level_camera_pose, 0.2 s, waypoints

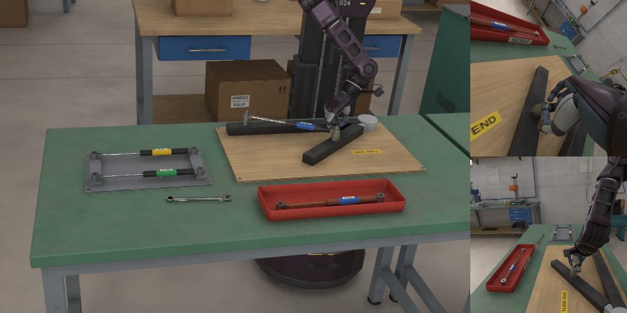R 357 776 1626, 0 100 0, -83 0 -56, 10, tips 14 22 90, 16 54 91, 6 36 56, -8 34 50, -18 33 45. Base. Camera 843, 3 48 88, 100 -6 0
R589694656500600500417500444010t500500500i500500500m500500500r500500500l500500500 B500500500

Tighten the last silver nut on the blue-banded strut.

R589694656500600501459501409013t500499501i498503501m500500505r500500503l500500503
